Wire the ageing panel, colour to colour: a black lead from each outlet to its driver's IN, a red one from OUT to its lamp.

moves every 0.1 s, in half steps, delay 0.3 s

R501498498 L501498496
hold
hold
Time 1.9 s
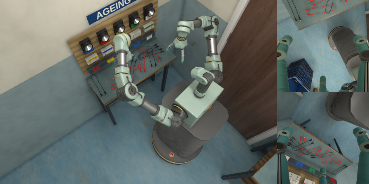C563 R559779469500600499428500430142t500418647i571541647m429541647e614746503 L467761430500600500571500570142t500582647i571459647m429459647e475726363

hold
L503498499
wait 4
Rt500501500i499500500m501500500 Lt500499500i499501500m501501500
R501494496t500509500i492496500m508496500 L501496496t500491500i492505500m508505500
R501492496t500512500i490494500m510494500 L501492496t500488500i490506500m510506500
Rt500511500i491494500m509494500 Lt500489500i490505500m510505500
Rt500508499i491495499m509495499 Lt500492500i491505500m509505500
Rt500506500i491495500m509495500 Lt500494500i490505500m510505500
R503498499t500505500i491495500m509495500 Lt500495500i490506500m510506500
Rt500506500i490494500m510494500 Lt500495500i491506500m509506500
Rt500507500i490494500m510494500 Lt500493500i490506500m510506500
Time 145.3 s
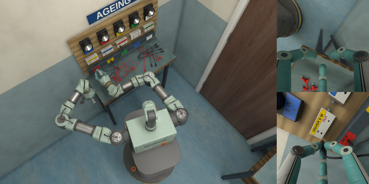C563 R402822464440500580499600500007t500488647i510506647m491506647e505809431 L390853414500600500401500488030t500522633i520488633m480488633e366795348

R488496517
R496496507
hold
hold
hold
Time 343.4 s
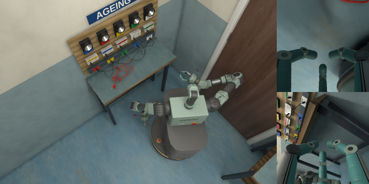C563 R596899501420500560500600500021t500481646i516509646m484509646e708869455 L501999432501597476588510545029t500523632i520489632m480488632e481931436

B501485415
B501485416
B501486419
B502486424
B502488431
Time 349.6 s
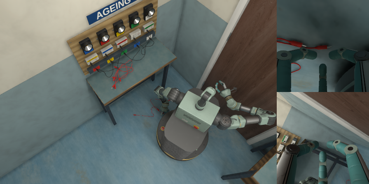C563 R674899471469500595500600500021t500481646i516509646m484509646e740869374 L555999463496600493600504500030t500523632i520489632m480488633e535938472

L502508501504496499500
L504520501508494496500
L506536500510490495500
L506546502511490493500
L504546499510490495500
L501542498
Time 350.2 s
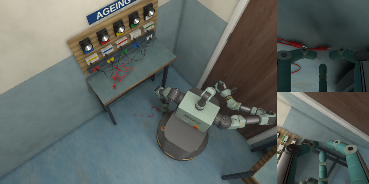C563 R674899471469500595500600500021t500481646i516509646m484509646e740869374 L555999464496600494600504502030t500523632i520489632m480488633e536939471

L501530498
L500520500
L499510502
Lt500495500i497502500m504502500
L501502503t500494500i496502500m505503500
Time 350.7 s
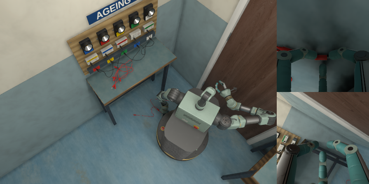C563 R674899471469500595500600500021t500481646i516509646m484509646e740869374 L556999464500600500600500508030t500523632i520489632m480488633e544947460

L502502501i496502500
Lt500496500i496502500m505503499
L502502501t500497500i496502500m504503500
Lt500497500i496502500m504502500
Lt500502500i498501500m499500500
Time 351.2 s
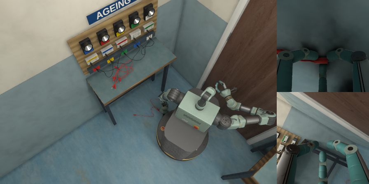C563 R674899471469500595500600500021t500481646i516509646m484509646e740869374 L556999464500600500600500508021t500518632i517490632m484490633e546948459

Lt500500499i498501499m503501499
Lt500498498i496503497m506503497
L501500496t500496498i494504496m508504496
Li495503497
Li496501499
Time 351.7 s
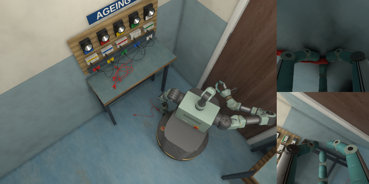C563 R674899471469500595500600500021t500481646i516509646m484509646e740869374 L556999464500600500600500508017t500516631i514492632m485492632e547948458

Lt500497499i497499499
L499494497m505505497
L500486500i497499499
L505472506495500503500m506505497
L509460511489500507500t500499500i499498501m504504498
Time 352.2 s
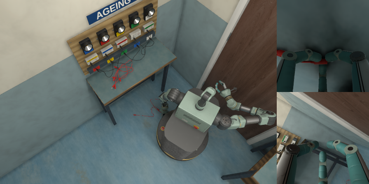C563 R674899471469500595500600500021t500481646i516509646m484509646e740869374 L556999464500600500600500508012t500514631i512494630m487492631e547948458

L512456516484500510500
L508460513484500512500t500499499
L505472510487500508500i499499499
hold
hold
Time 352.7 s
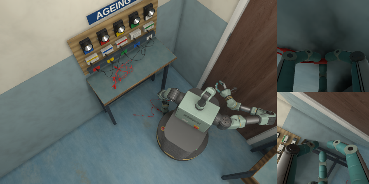C563 R674899471469500595500600500021t500481646i516509646m484509646e740869374 L557999466496600494600504508013t500515632i512493631m487493632e544943469

hold
Lm504503497
hold
R498494499 L501494498e508496502
R498486499e499490502 L501488498e508488502
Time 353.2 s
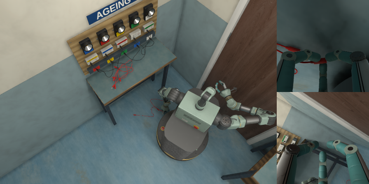C563 R674899471469500595500600500021t500481646i516509646m484509646e740869374 L557999467493599490599508507013t500515631i512493631m487493632e545941471

R498478499e499480502 L502478501e506480502
R499468497e500470500 L500468500e502470501
R499460497e500462500 L500458500e502462501
R499450497e500454500 L500450500e500452500
R500442500e500446500 L500442500e496446505
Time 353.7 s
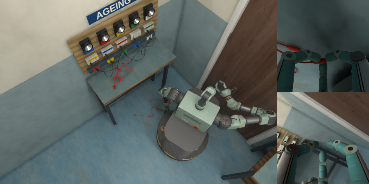C563 R674897471469500595500600500021t500481646i516509646m484509646e740867374 L558999467493599490599508507013t500515631i512493631m487493631e545938471

R500434500e500440500 L500434500e490438512
R500436500e500442500 L501436498e493442508
R498440499e500444500 L501438498e496442505
R498446499e499448502 L501444498e501446498
R498446499e499448502 L498444499e503446499
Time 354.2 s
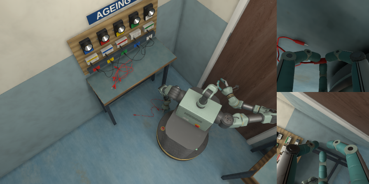C563 R674886471469500595500600500021t500481646i516509646m484509646e740855374 L558999467493599490599508507013t500515631i512493631m487493631e544927473

R499444497e499448502 L498446499e503446499
R499442497e500446500 L498444499e500446500
R499444497e500448500 L500446500e502448501
R498448499e499450502 L500446500i499500500e503448499
R498446499e499448502 L501446498e502448501
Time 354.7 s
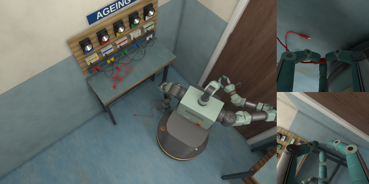C563 R674874471469500595500600500021t500481646i516509646m484509646e740843374 L558999467493599490599508507013t500515631i512493631m487493631e544915473

R498446499e499448502 L501444498e500448500
R499446497e500448500 L501446498e501448498
R499444497e500448500 L500444500i499500500m504504497e500446500
R501446498e500448500 L498446499e502448501
R500446500e499448502 L500446500m504503497e502448501
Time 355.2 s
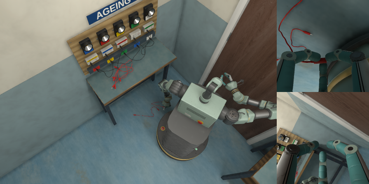C563 R674863471469500595500600500021t500481646i516509646m484509646e740832374 L558999467493599490599508507013t500515631i513493631m487493631e544904473

R498448499e499450502 L498448499e503450499
R498446499e499448502 L501446498e502448501
R498446499e499450502 L499446497e502448501
R499444497e500448500 L501444498e499446502
R499446497e499450502 L500446500e503448499
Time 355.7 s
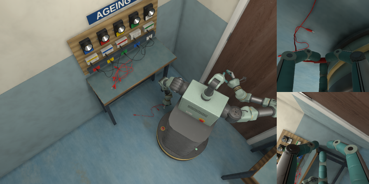C563 R674853471469500595500600500021t500481646i516509646m484509646e740823374 L558999467493599490599508507013t500515631i513493632m487494631e544895473

R499446497e499448502 L500446500e503448499
R498448499e499450502 L498448499e503448499
R498448499e499450502 L499446497e502450501
R498446499e499450502 L499446497e499448502
R499446497e499450502 L501446498e502450501
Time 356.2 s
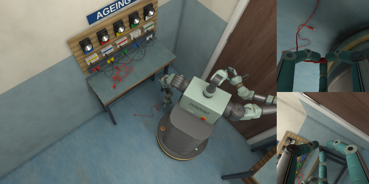C563 R674842471469500595500600500021t500481646i516509646m484509646e740812374 L558999467493599490599508507013t500515631i513493632m487494631e544884473

R499446497e499450502 L500448500e503450499
R499448497e499450502 L500448500e503450499
R498448499e499450502 L500448500e503450499
R498448499e499450502 L500446500i498500499e502448501
R498448499e499452502 L498448499e505450497
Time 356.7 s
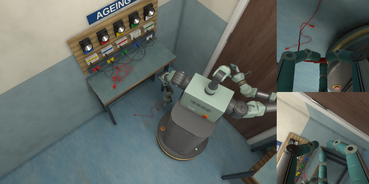C563 R674830471469500595500600500021t500481646i516509646m484509646e740799374 L558998467493599490599508507013t500515631i513493632m487494631e544871473

R499454497e499454502 L499454497e511454491
R499462497e499462504 L499464497e512464489
R499474497e499472504 L501472498e509474492
R498484499 Le505486497
hold
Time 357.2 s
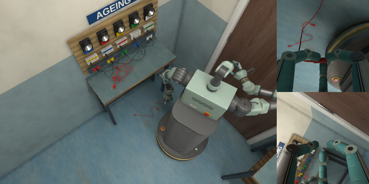C563 R674820471469500595500600500021t500481646i516509646m484509646e740791374 L557989467493599490599508507013t500515631i513493632m487494631e544862472

hold
hold
hold
hold
hold
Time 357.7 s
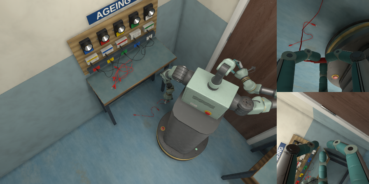C563 R674817472469500595500600500021t500481646i516509646m484509646e740787374 L558986467493599490599508507013t500515631i513493632m487494631e546859471

R499496497 Lt500499500i498500498m503502498
hold
L502490501500498500500
L504482501
L510466507499494502500
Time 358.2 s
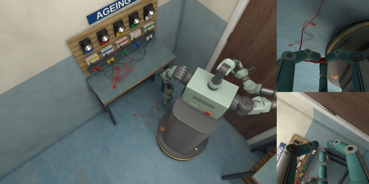C563 R674817472469500595500600500021t500481646i516509646m484509646e740787374 L558986467493599490599508507013t500515631i513493632m487494631e546859471

L517446512497492503500
L528420519496486507500
L536396524493482508500
L544374528493478510500i497501498m504502498
L547356531493476510500t500498499
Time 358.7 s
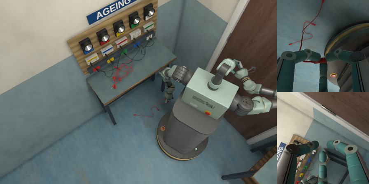C563 R674817471469500595500600500021t500481646i516509646m484509646e740787374 L559982468492599489599509510013t500515631i513493631m487494631e543856475

L547344530495474509500t500497498i496501497m505503497e479402579
L548338528498472508500e480402571
L547336525498470508500i496500498e478404562
L546336521500468506500m506503496e477410552
L545336516503468505500e478412543
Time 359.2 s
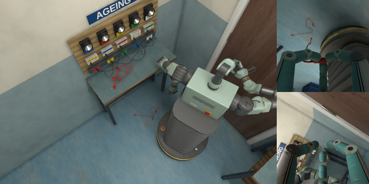C563 R674817471469500595500600500021t500481646i516509646m484509646e740787374 L569952475488598483595516527012t500514631i513494630m487494631e536834495

L544336514505468504500t500498499
L544336514505468504500i496500498m506504496
L544336514507468504500
L544334514507468504500
L542334513507468504500
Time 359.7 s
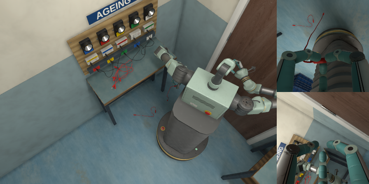C563 R674817471469500595500600500021t500481646i516509646m484509646e740787374 L578921479489598482587518546012t500514631i513494631m487494631e532819503

L542334513505468504500e505420525
L539336514506468502500i496499498e510418522
L539334514506470500500
L537334516508470500500
L535334515508470500500
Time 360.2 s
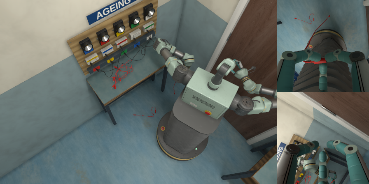C563 R674817471469500595500600500021t500481646i516509646m484509646e740787374 L588882483490598486571517568012t500514631i512494631m487494631e530799509

L535334515509470499500
L535334515509470499500m507504495
L533334515509470499500
L533334517509470499500
L533334517507470498500i496499499
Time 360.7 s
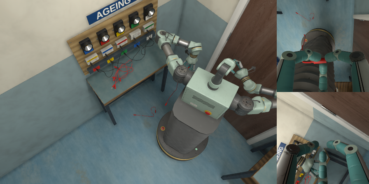C563 R674817471469500595500600500021t500481646i516509646m484509646e740787374 L596847487494599490554511583012t500514631i512494631m487494631e533781512

L533334517507470498500e532400491
L533334517507472498500e532394485
L530334518507472498500i496498498m506504495
L529334520505474497500
L529334520504474499500
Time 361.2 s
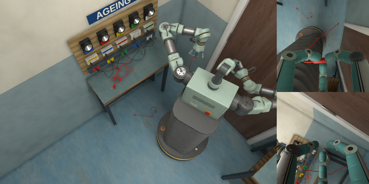C563 R674817471469500595500600500021t500481646i516509646m484509646e740787374 L603812491497600495534505594012t500514631i512494631m487494631e539761511

L529334522503474499500t500499500
L529340522503474499500
L528348519503476499500
L522368515504480499500i496498499m507505495
L519388514504482499500
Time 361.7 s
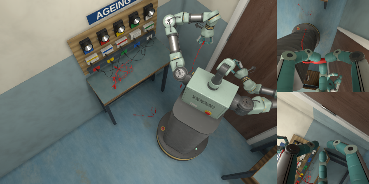C563 R674817471469500595500600500021t500481646i516509646m484509646e740787374 L610777496499600498515502599012t500514631i512494631m487493631e545738503

L513416511503486499500m506504496
L508440507
L503466503500496500500
L499482502502498501500
hold
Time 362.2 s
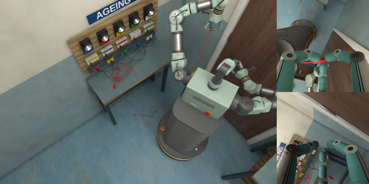C563 R674817471469500595500600500021t500481646i516509646m484509646e740787374 L615752499500600500501500600012t500514631i512493631m487494631e552722493

hold
hold
hold
hold
L497500497
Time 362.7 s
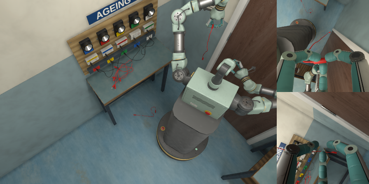C563 R674817471469500595500600500021t500481646i516509646m484509646e740787374 L616749500500600500499500600012t500514631i512493631m487494631e552720491

hold
Lt500498499
hold
hold
hold
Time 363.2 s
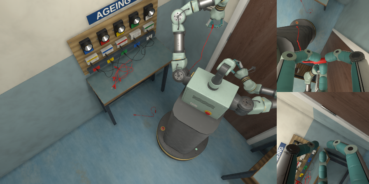C563 R674817471469500595500600500021t500481646i516509646m484509646e740787374 L615749500500600500499500600012t500514631i512493631m487494631e552720492

L499498497
hold
hold
hold
B500500501
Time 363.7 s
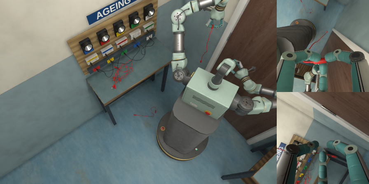C563 R674817471469500595500600500021t500481646i516509646m484509646e740787374 L615749500500600500499500600012t500514631i512493631m487494631e552720492

B500501508
B499504519
B499506533
B498508544
B498509555
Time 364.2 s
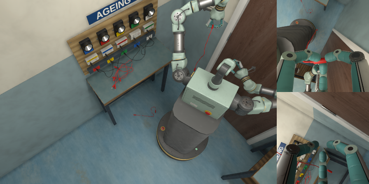C563 R673817472467500595500600500021t500481646i516509646m484509646e740787377 L614749500499600501498499600012t500514631i512493631m487494631e550720491

B498512563
B498513571
B497514577
B496514582
B496515584
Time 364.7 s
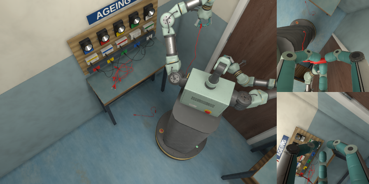C563 R651817486451500587500600500021t500481646i516509646m484509646e734787407 L589749502499600500480499598012t500514631i512493631m487494631e525720481

B496515585
B497515584
B497514581
B497513575
B497512569
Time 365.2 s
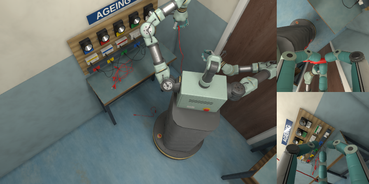C563 R617817498430500572500600500021t500481646i516509646m484509646e719787439 L553749498499600500456500590012t500514631i512493631m487494631e499720463

B498511561
B498509551
B499507540
B499505529
B500503517
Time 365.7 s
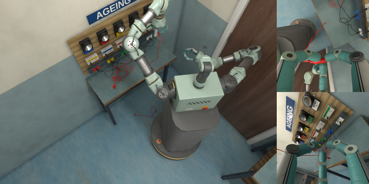C563 R579817501414500550500600500021t500481646i516509646m484509646e692787474 L517749483500600500433500574012t500514631i512493631m487494631e474720434

hold
hold
hold
hold
hold
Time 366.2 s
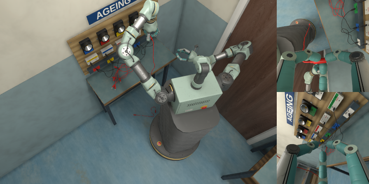C563 R569817500410500544500600500021t500481646i516509646m484509646e685787480 L508749478500600500428500569012t500514631i512493631m487494631e470720428

hold
hold
hold
hold
hold
